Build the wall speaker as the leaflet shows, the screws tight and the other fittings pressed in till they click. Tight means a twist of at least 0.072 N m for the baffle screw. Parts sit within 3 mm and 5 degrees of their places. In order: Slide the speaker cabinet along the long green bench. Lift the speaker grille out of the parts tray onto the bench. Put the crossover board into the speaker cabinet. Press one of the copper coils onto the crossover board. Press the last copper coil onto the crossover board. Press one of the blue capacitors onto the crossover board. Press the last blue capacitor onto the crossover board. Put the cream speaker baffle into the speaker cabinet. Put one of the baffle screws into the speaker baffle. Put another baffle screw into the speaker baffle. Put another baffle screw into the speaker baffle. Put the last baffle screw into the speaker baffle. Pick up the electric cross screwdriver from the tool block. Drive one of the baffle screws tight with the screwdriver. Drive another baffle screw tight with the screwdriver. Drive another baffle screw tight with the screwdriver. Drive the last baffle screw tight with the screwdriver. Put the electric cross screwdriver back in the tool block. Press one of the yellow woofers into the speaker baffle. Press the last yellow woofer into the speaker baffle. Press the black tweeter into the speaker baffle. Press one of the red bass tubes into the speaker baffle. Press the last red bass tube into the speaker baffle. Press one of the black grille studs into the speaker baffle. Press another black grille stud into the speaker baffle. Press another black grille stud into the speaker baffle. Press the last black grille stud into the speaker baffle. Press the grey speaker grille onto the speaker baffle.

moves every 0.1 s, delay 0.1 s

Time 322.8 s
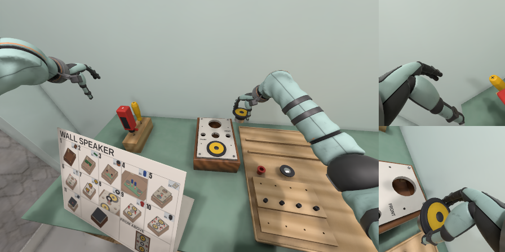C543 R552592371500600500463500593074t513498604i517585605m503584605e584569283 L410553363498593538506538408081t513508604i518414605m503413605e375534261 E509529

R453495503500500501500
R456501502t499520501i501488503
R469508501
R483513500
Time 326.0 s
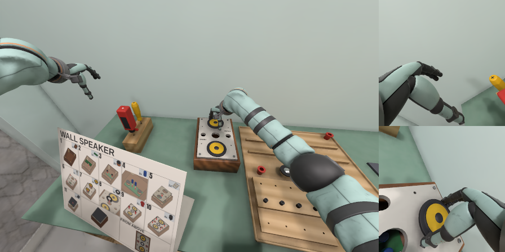C543 R527609373501600500463500593077t513495604i518584606m503584605e568574286 L410553363498593538506538408081t513508604i518414605m503413605e376534261 E509529

Rt500498500m500502500
Rt500494499i500501500m500505500
Rt500495499i500504499
Ri500505498
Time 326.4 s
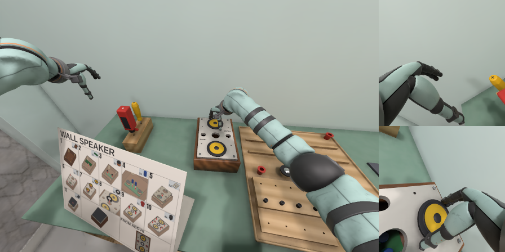C543 R527609373501600500463500593081t513490603i518585606m503588605e568574286 L410553363498593538506538408081t513508604i518414605m503413605e376534261 E509529

hold
Rt500501500i500502499
hold
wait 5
R501493498
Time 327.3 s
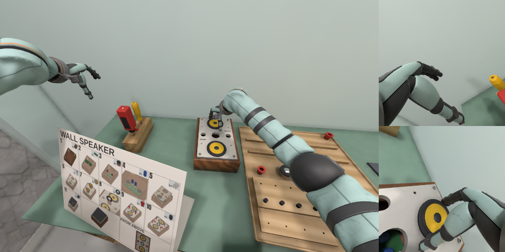C543 R527609373501600500463500593081t513490603i517586605m503590605e568574286 L410553363498593538506538408081t513508604i518414605m503413605e376534261 E509529

R500489499
R500491499
hold
hold
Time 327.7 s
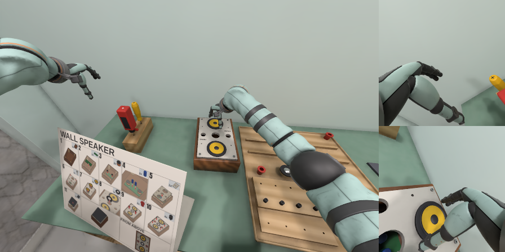C543 R527606374501600500463500593081t513490603i517586605m503590605e568572287 L410553363498593538506538408081t513508604i518414605m503413605e376534261 E509529

hold
R501498498t499510501i500496500m500494500
Ri500491500m500489500
Rt500509501i500491500m500488500
Rt500507500m500495500
Ri500500499m500495500
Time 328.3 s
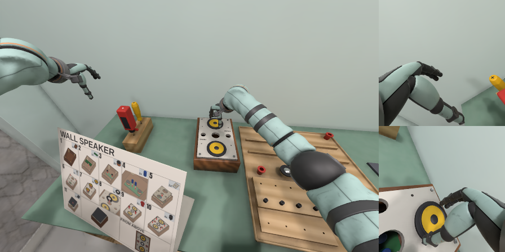C543 R527606374501600500463500593066t513499604i517576606m503580605e568572286 L410553363498593538506538408081t513508604i518414605m503413605e376534261 E509529

Rt500507501i500499500m500498500
Rt501522499i500488500m500491500
Rt500499500i500499500m500499500
R501500498t500494500
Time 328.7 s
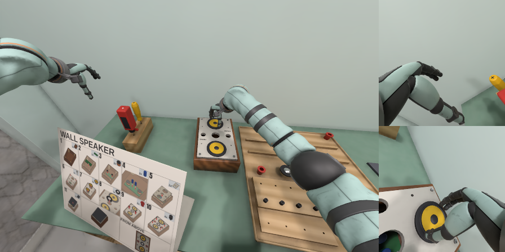C543 R527606374501600500463500593051t513510605i517572606m503574605e568572286 L410553363498593538506538408081t513508604i518414605m503413605e376534261 E509529

R501504498
R501506498
R501508498500499500500
R501511498
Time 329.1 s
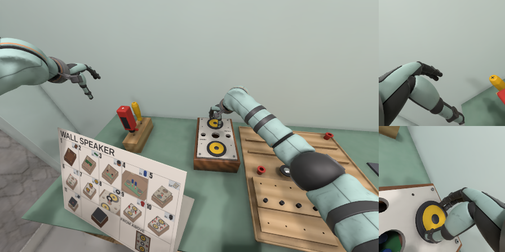C543 R527607374500600501463500593057t513505605i517574606m503575605e568573287 L410553363498593538506538408081t513508604i518414605m503413605e376534261 E509529

R501515499499500500500t500499499m501500501
R502516499i501500500
R502516499t501499500m502500502
hold
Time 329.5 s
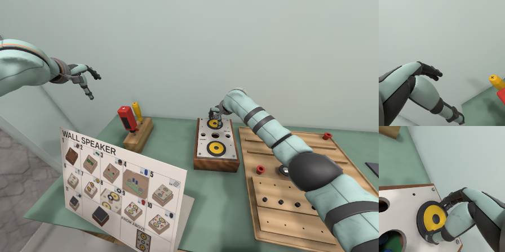C542 R527608375500600502462498593058t512504604i517575605m502575604e568574288 L410553364498593538506538408081t513508604i518414605m503413605e376535263 E509529

hold
Rm502500503
R502509498t502496501i500504500m502504503
R502498498i500504499m503505503
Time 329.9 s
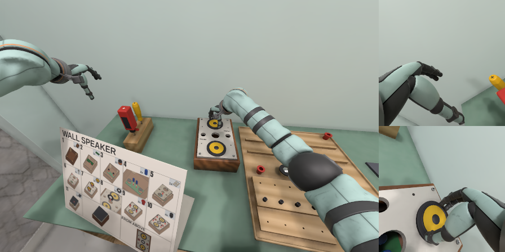C542 R527608375500600502462498593058t512504604i518575606m503575604e567574288 L410554364498593538506538408081t513508604i518414605m503413605e376535263 E509529

R507487493498499500500t501496500i500504499
R516476485499498500500t500499500i500501500m501504502
R525475474500497500500t499501499m499500499
R533485466499496500500t499502500i500499501m498498499
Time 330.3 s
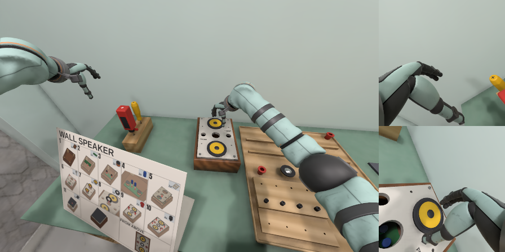C543 R532601369501600501460499592067t513500605i518579605m505580607e574573285 L410553363498593537506538407081t513508604i518414605m503413605e376534260 E509529

R537495465499496501500i500499500m499498498
R538500466499496501500m499499499
R538503466499495500500
R538504466499495500500
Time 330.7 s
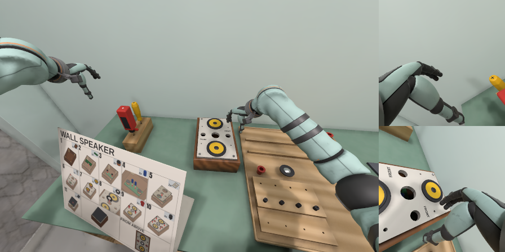C543 R547600355500600501455499589064t513501605i518578605m504577605e592580276 L410553363498593538506538408081t513508604i518414605m503413605e375534261 E509529

R538504465499496500500
R538505464499496500500
R538507465499496500500
R538508466499496500500
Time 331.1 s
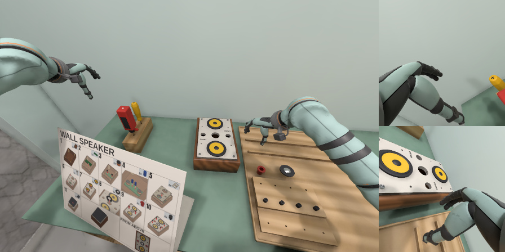C543 R564603340500600501449499586064t513501605i518578605m503577605e609583262 L410553363498593538506538408081t513508604i518414605m503413605e375534261 E509529

R538509466499496500500
R537511467499496500500
R536513467499496500500
R534515468499496500500
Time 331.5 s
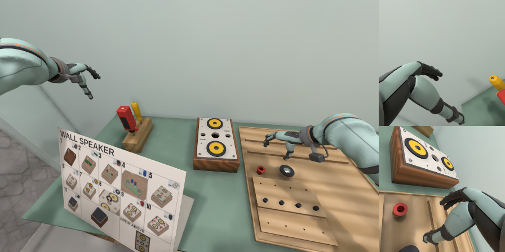C543 R580607326500600501444499583064t513501605i518578605m503577605e621584245 L410553363498593538506538408081t513508604i518414605m503413605e375534261 E509529

R528517474499497500500
R519519484500498500500
R510516491
hold
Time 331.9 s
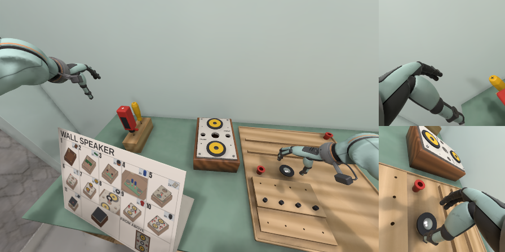C543 R590616317500600501441499580064t513501605i518578605m503577605e625586231 L410553364498593538506538408081t513508604i518414605m503413605e375535261 E509529

R500500499
hold
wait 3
R499499500
hold
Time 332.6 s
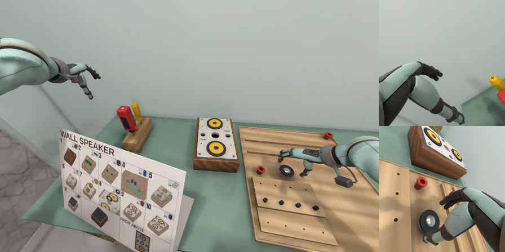C543 R591617317500600500441500580064t513501605i518578605m503577605e625587230 L410553364498593538506538408081t513508604i518414605m503413605e375535261 E509529

hold
hold
R500507500500499500500
R501515501e493513502
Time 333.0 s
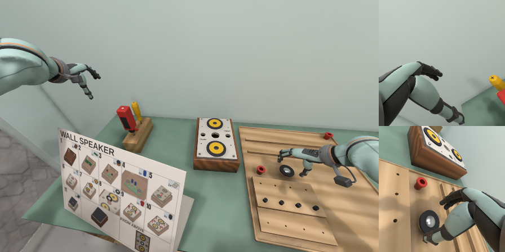C543 R591617317500600501440500580064t513501605i518578605m503577605e625587230 L410553364498593538506538408081t513508604i518414605m503413605e375535261 E509529

R501516500
R500513499
R500507499
hold
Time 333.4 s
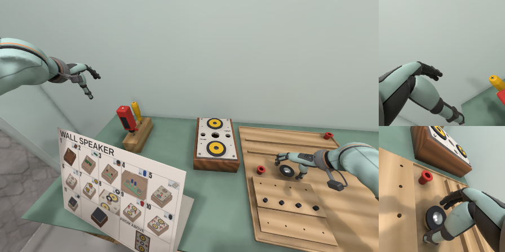C543 R591624317500600500440500580064t513501605i518578605m503577605e623591230 L410553364498593538506538408081t513508604i518414605m503413605e375535261 E509529

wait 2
Rt500504500i500494500m500495500
hold
Rt500504500i500494500m500495500
Rt500504500i500494500m500495500
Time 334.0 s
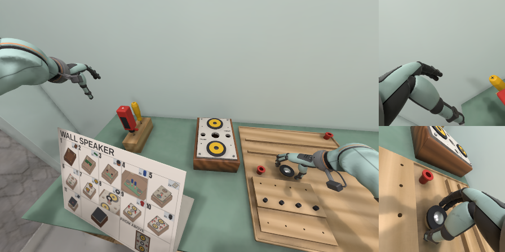C543 R591624317500600500440500580056t513505605i518572605m503573605e623592230 L410553364498593538506538408081t513508604i518414605m503413605e375535261 E509529

Rt500504500i500495500m500495500
Rt500504500i500495500m500495500
Rt500504500i500495500m500495500
Rt500499500i499500500m500495500
Rt500501500i500499500m500499500
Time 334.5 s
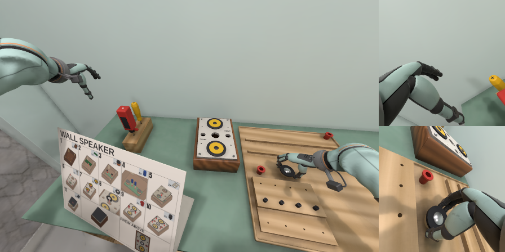C543 R591624317500600500440500580046t513508605i518567605m503567605e623592230 L410553364498593538506538408081t513508604i518414605m503413605e375535261 E509529

Rt500506500i500497500
Rt500511499i500494499m500499499
Rt501512499i500493499m500497499
hold
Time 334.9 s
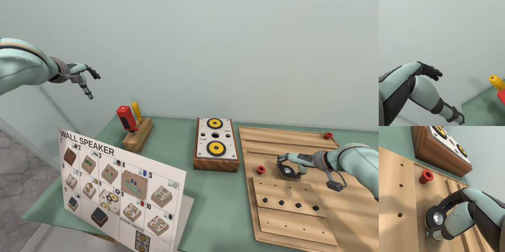C543 R591624317500600500440500580044t513510605i518566605m503566605e623592230 L410553364498593538506538408081t513508604i518414605m503413605e375535261 E509529

Rt501511499i500492499m500495499
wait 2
R499487499
R496476501
R486471507500498500500
R473470514500496500500
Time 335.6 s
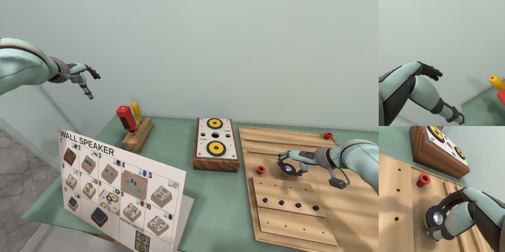C543 R590619318500600500440500580044t513510605i518566605m503566605e624589231 L410553364498593538506538408081t513508604i518414605m503413605e375535261 E509529

R465472520500496500500
R461476522500496500500e483496540
R460480522500496500500
R459481522500495501500
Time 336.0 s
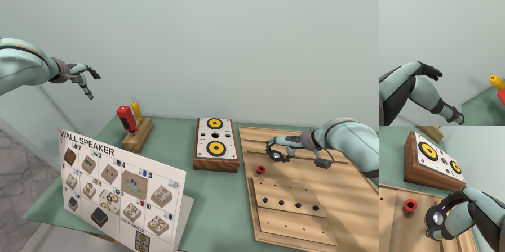C543 R576608326500600500435500576044t513510605i518566605m503566605e620585245 L410553364498593538506538408081t513508604i518414605m503413605e375535261 E509529

R459481522501495501500
R459482522501496500500
R458483523501496500500
R458485523501495500500
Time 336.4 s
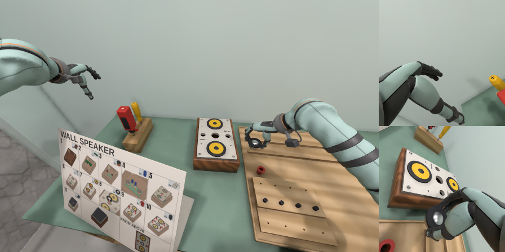C543 R557601336500600500430500571044t513510605i518566605m503566605e610582262 L410554364498593538506538408081t513508604i518414605m503413605e375535261 E509529

R458487522500495501500
R458488522501495501500e461494529
R459492523501496500500
R462499521501496500500
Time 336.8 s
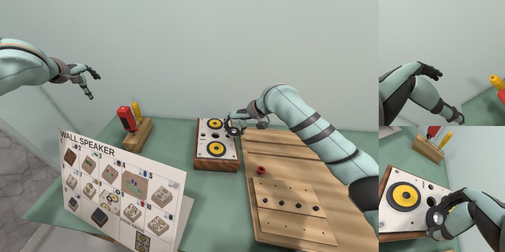C543 R538596347500600499425500566044t513510605i518566605m503566605e594577276 L410554363498593538506538408081t513508604i518414605m503413605e375534261 E509529

R473508514501497501500
R486515507501498501500
R496511502
R500503499
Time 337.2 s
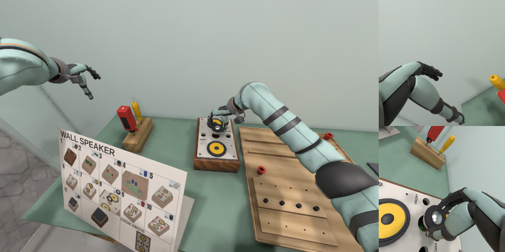C543 R525599354500600500421500562043t513510605i518566605m503565605e582577282 L410554363498593538506538408081t513508604i518414605m503413605e376534261 E509529

Rt501512499i499491499m501498500
hold
R501498499
hold
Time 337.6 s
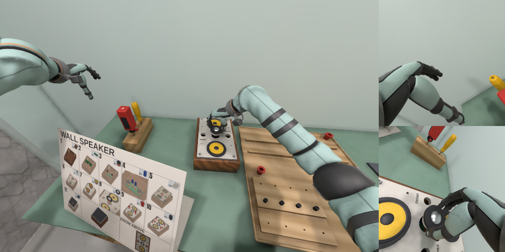C543 R525600354500600500421500562043t513510605i518566605m504564605e581577282 L410553363498593538506538408081t513508604i518414605m503413605e375534261 E509529

R502502500
R503509502
R502512502
R501510500
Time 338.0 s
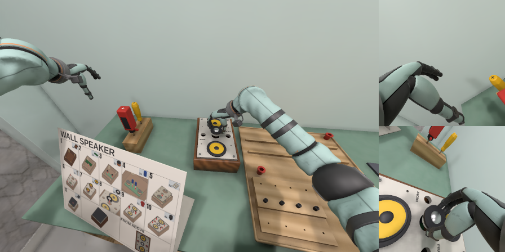C543 R525603355500600500421500562043t513510605i518566605m504565605e581578282 L410553363498593538506538408081t513508604i518414605m503413605e375534261 E509529

R501509498
R501510498
R501507498
R501502499
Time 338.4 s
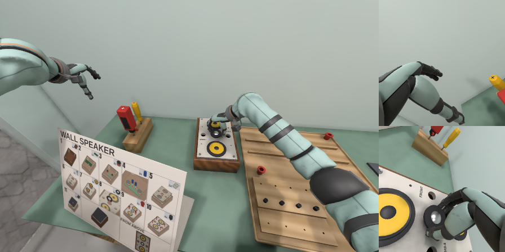C543 R526608355500600500421500562043t513510605i518566605m504565605e581581281 L410553363498593538506538408081t513508604i518414605m503413605e375534261 E509529

hold
hold
R500498498
Rt501506500i499496500m500499500
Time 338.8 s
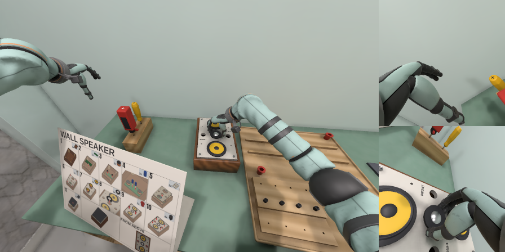C543 R526609355500600500421500562043t513510605i518566605m504565605e581581281 L410553363498593538506538408081t513508604i518414605m503413605e375534261 E509529

Rt501500500i500499500m500499500
Rt500499500i500501500m500501500
Rt500499500i500502500m500502500
Rt500498500i500502500m500503500
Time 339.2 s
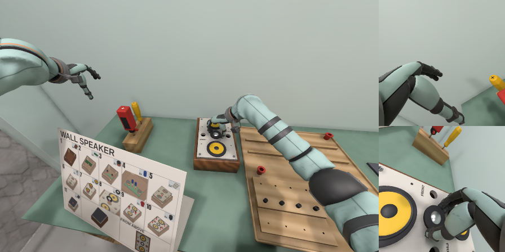C543 R525609355500600500421500562046t513508605i518567606m504565605e581581281 L410554363498593538506538408081t513508604i518414605m503413605e375534261 E509529

Rt500497500i500503500m500503500
Rt500492500i500509500m500510500
Rt500494500m500510500
hold
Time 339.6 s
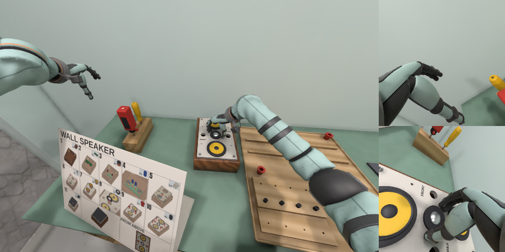C543 R525609355500600500421500562058t513503605i518574606m504573606e581581281 L410553363498593538506538408081t513508604i518414605m503413605e375534261 E509529

hold
R501495498
R500489496
R500489496
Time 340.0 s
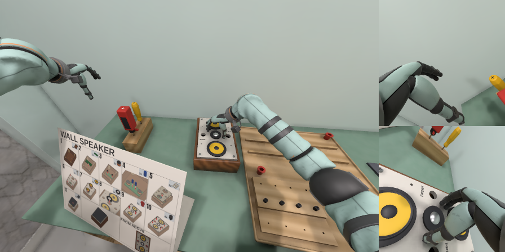C543 R525607355500600500422500562064t513501605i518577606m504577605e581581281 L410554363498593538506538408081t513508604i518414605m503413605e375534261 E509529

R500494498
hold
hold
Rt500502500i500498500m500497500
Rt500507500i500493500m500492500
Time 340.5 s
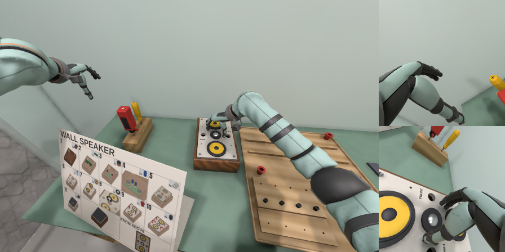C543 R525606355500600500421500562064t513501605i518577606m504577605e581580281 L410554363498593538506538408081t513508604i518414605m503413605e376534261 E509529

Rt500511500i500489500m500488500
R501498498t500511500i500489500m500488500
Rt500510500i500490500m500495500
Rt500504500i500495500m500495500
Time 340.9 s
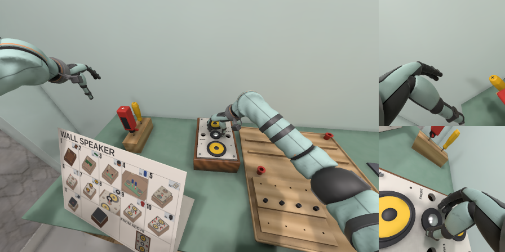C543 R525606354500600500421500562041t513512605i518565606m504565605e581580281 L410553363498593538506538408081t513508604i518414605m503413605e375534261 E509529

Rt500502500i500497500
Rm500499500
Rt500513498i499491498m500496499
Rt500502500i500499500m500499500
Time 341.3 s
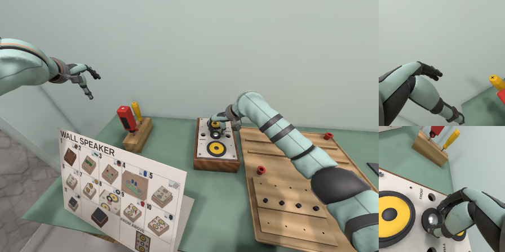C543 R525606354500600500421500562033t513516605i518561606m504562605e581580281 L410553363498593538506538408081t513508604i518414605m503413605e375534261 E509529

Rt499500500i500502500
R501501499t500497500
R501504499
R500506499
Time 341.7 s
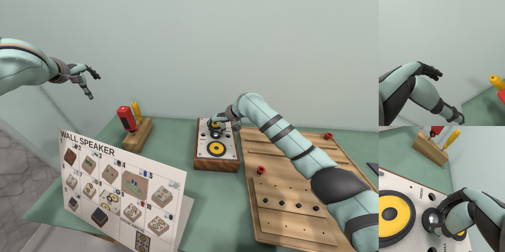C543 R525607355500600500421500562029t513519604i518560605m504561605e581580281 L410553363498593538506538408081t513508604i518414605m503413605e375534261 E509529

R500506498
R501507498
R501510498
R501513499
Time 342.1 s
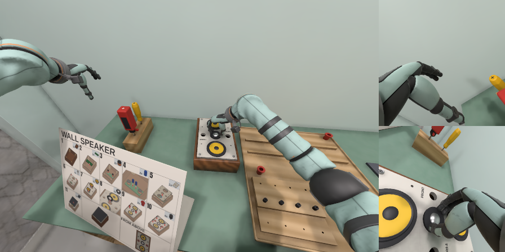C542 R525608355499600501422499562030t512518604i518561605m503561605e581581281 L410553364498593538506538408081t513508604i518414605m503413605e376535262 E509529

R501516499t501499501
hold
hold
hold
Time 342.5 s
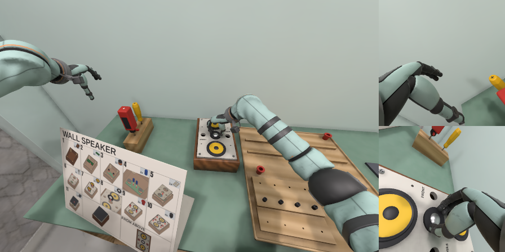C542 R525608356500600501422499562030t512518604i517560605m503560605e580582282 L410554364498593538506538408081t513508604i518414605m503413605e376535263 E509529

R501516499500500500500
hold
Ri501501501m500501501
R502514499t502496501i501505501m500505500
R502503499t503492501i502509501m500509500
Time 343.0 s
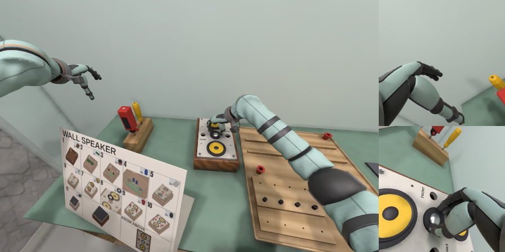C542 R525608356500600501422500562030t512518604i517560605m503560605e580581283 L410554365498593538506538408081t513508604i518414605m503413605e376535263 E509529

R503491497500501500500t503491502i502510501m500510501
R512478488500504500500t502490501i501510501
R523470476500508501500t499498500i499501500m500501500
R533480467501512501500t498502499i499498499m500497499
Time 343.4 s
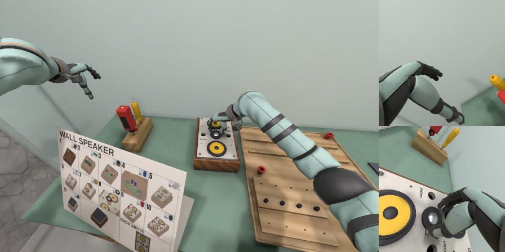C543 R527604352501600500423500564047t514510606i519569606m503570606e584580279 L410554363498593537506537407081t513508604i518414605m503413605e376534260 E509529

R539493463500514500500i499497499
R541502463499514500500m500498500
R540506464499514500500e537508465
R539510464499514500500e534508462
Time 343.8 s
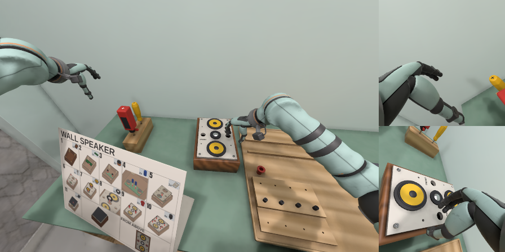C543 R543600339500600501438499578042t513512605i518567605m503567605e603581269 L410553363498593538506538408081t513508604i518414605m503413605e375534261 E509529

R539513465499514500500e531506459
R537520467499513500500e526508458
R532526470499512500500
R522528480499508500500
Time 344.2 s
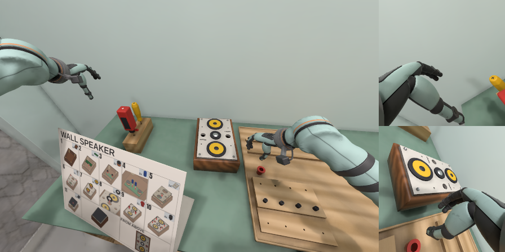C542 R560607324500600501456499590042t513512605i518567605m503567605e617585250 L410553364498593538506538408081t513508604i518414605m503413605e375535261 E509529

R511525490499504500500
R504515496
hold
hold
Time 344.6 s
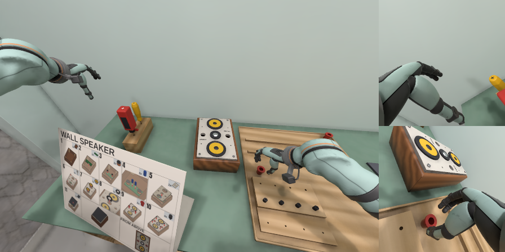C543 R566617318500600500463500593042t513512605i518567605m503567605e620589241 L410553364498593538506538408081t513508604i518414605m503413605e375535261 E509529

R500499499
R501500499
R501506500
R501511500
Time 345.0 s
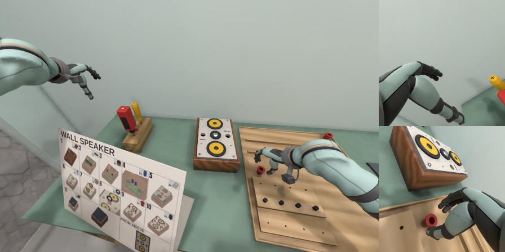C543 R566618319500600500463500593042t513512605i518567605m503567605e620589241 L410553364498593538506538408081t513508604i518414605m503413605e375535261 E509529

R500512499
R500510499
R501506499
hold
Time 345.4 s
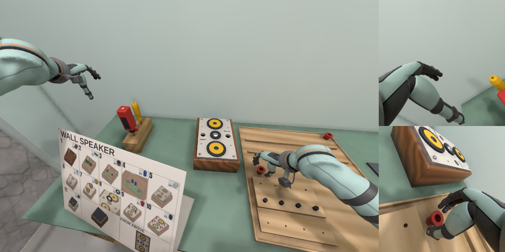C543 R566623319500600500463500593042t513512605i518567605m503567605e619592239 L410553364498593538506538408081t513508604i518414605m503413605e375535261 E509529

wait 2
R500498499t500505500i500495500m500495500
R499498499
Ri500495500m500495500
Rt500504500i500495500m500495500
